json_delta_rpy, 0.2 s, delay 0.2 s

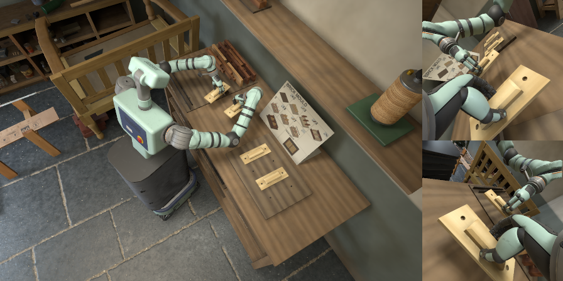R 556 -233 128, -1 0 -100, 2 100 0, 31, tips 13 18 104, 17 63 105, 3 62 106. L 557 -57 128, 0 0 -100, 2 100 0, 31, tips 13 -17 104, 18 -60 105, 3 -60 105. Base. Camera -270 -781 1388, 36 34 -87, 69 -73 0

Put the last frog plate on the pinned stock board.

{"right": {"position": {"x": 0.1, "y": -0.4, "z": -0.1}, "grip": 0.21}, "left": {"position": {"x": 0.1, "y": -0.3, "z": 0.0}, "grip": 0.20}, "base": {"forward": -13.0, "left": -62.2, "turn_left": -2.9}}
